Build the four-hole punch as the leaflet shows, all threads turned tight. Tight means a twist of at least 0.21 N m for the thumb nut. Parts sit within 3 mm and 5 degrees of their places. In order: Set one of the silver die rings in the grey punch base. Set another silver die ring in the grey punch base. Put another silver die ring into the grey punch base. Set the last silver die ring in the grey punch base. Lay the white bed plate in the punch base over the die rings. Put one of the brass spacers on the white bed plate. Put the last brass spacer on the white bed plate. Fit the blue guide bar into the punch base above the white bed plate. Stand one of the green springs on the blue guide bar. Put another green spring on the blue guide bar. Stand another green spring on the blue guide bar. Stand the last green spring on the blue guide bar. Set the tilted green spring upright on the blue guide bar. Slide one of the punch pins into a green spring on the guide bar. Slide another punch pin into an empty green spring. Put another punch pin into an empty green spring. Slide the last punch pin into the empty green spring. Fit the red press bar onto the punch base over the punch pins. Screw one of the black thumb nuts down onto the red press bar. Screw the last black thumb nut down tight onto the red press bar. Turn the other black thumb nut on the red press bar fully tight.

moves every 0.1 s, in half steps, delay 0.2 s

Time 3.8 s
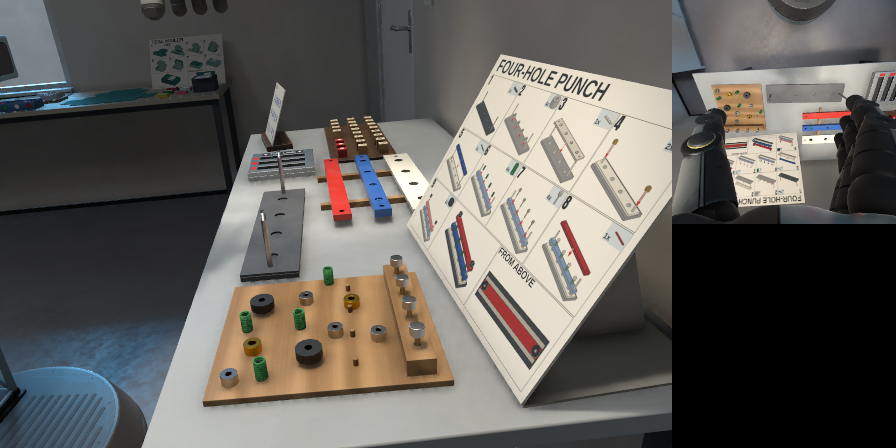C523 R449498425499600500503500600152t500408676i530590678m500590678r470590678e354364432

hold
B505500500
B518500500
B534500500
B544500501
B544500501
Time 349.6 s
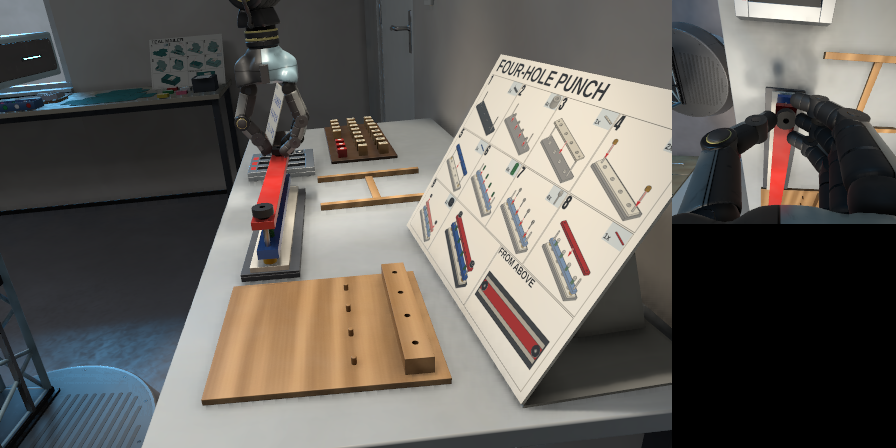C523 R465562487500600501599500489023t500478675i530517677m500525679r470516676e407394505

R499502496501600502500e486528558
R499502498498598501500t500506498
R497502499498594501500t500506498m500493498
R497502497500592500500t500505498i500501501r500501500
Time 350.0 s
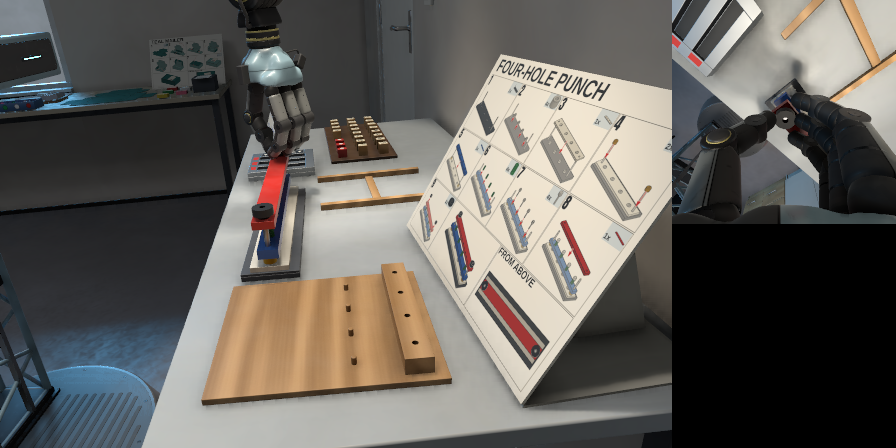C523 R466562487500600501571501430023t500477676i530517677m500524679r470517677e405398513

R497502497501592502500e488528544
R497502499501590502500
R497502499500588500500
R497502497500588500500e487532543
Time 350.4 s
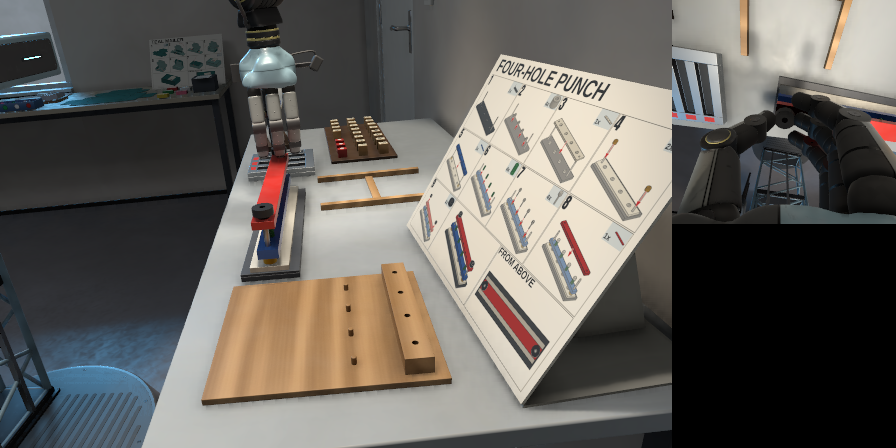C523 R466562487500600500500500400024t500477676i530519678m500524679r470518677e401405526

R497502497501586502500
R497502499501576502500t500507498r500499500
R497502497500560500500t500505499m500495499
R497502497498534501500t500501500m500499500r500499500
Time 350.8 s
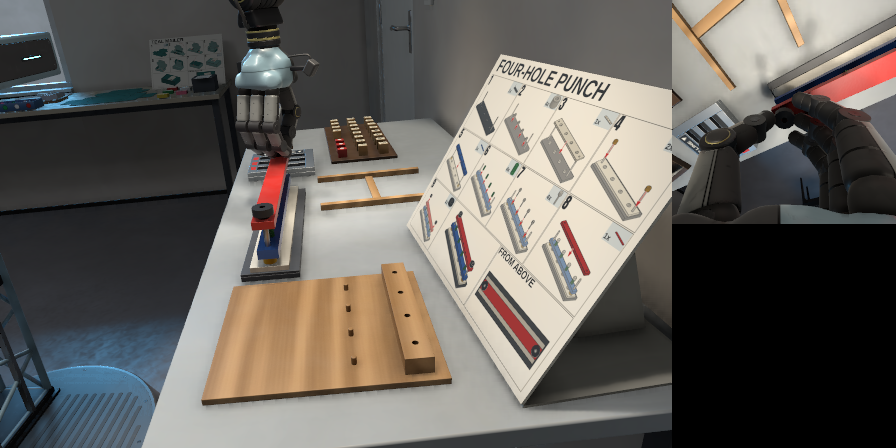C523 R466562487500600500446500416024t500476676i530519678m500523679r470518677e399410532

R497502499499514503500t500499500m500501500r500501500
R497502497i500501500r500502500
R497502497500500500500t500499500i500502500m500501500
R497500497500502500500m500502500r500503500
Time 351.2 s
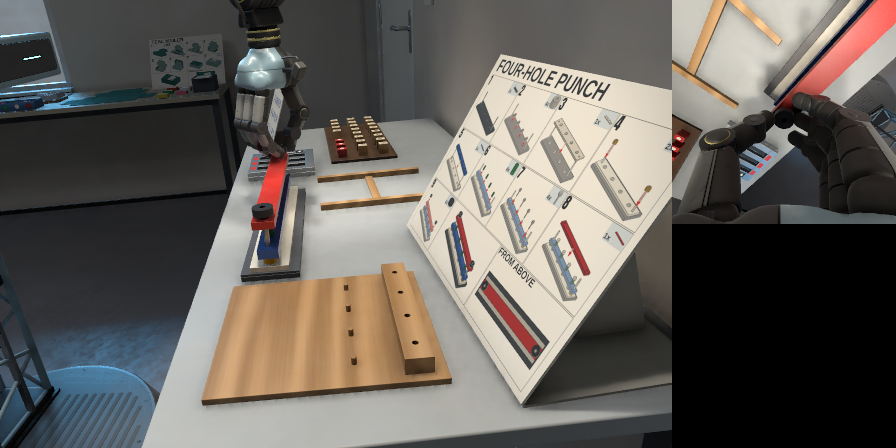C523 R466562487500600500423500436025t500475676i530519678m500524679r470517677e398412535

R497500499500496500500t500497499i500504500m500504500r500504500e499502503
R499498498500472500500t500494499i500508500m500506499r500508500e502494493
R499494498500448500500t500494499m500503499
R499494498500428500500t500497500r500506501
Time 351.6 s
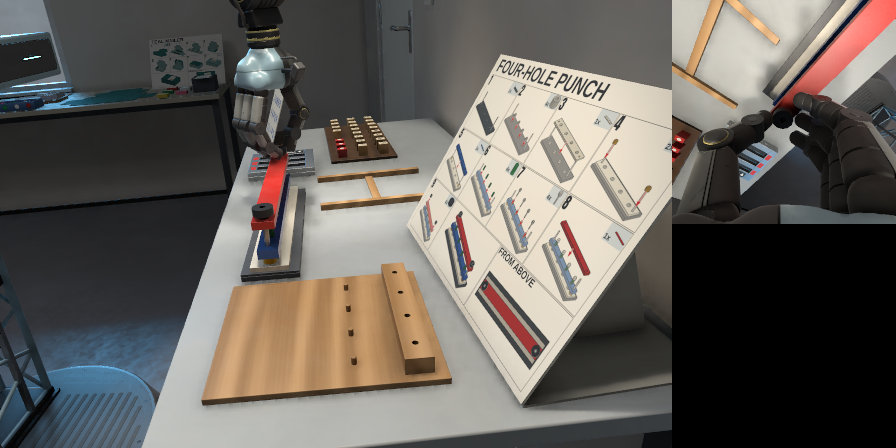C523 R466562487500600500424500435030t500473677i530521678m500526679r470521677e398412535

R500496500500416500500i500503500e508472468
R500500500500412500500t500501500
R501500502500410500500e511474464
R499498498500410500500
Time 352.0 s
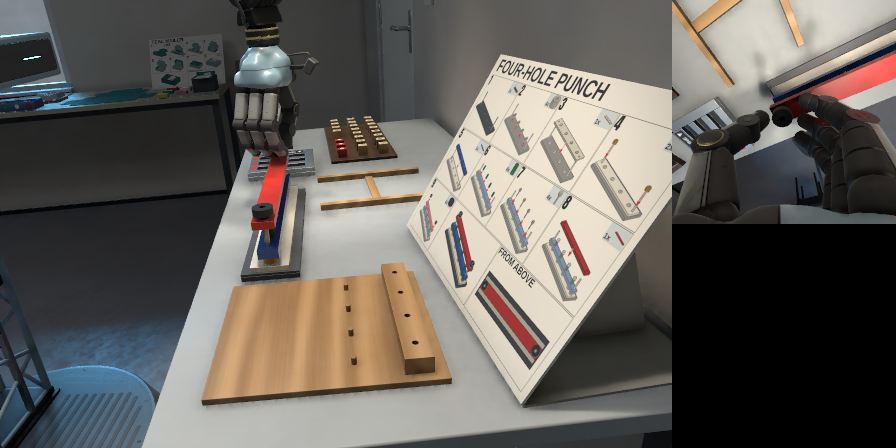C523 R466561486500600500472500404038t500468676i530528678m500529678r470528678e400406527

R500498500500408500500
R500500500500406500500e512474456
R502498499500406500500
R499498498500404500500
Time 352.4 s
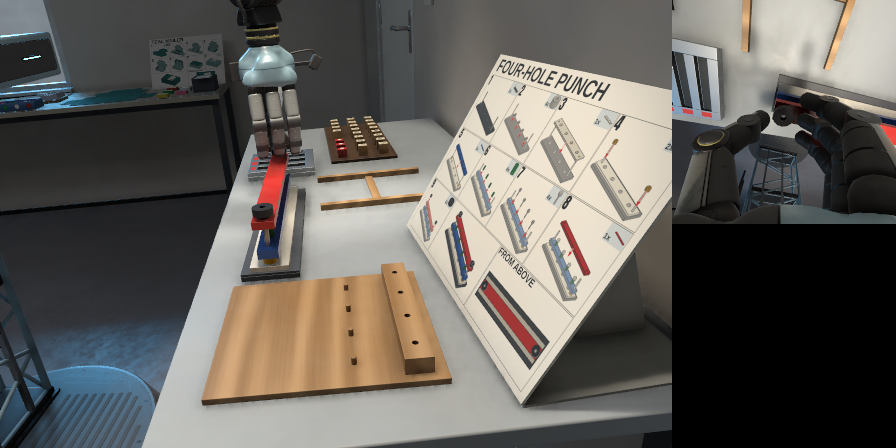C523 R466561487500600500539500408037t500468676i530529678m500529678r470528678e403400518

R499498498500400500500e515476451
R499500498500398500500
R501500502500398500500
R500500500500398500500
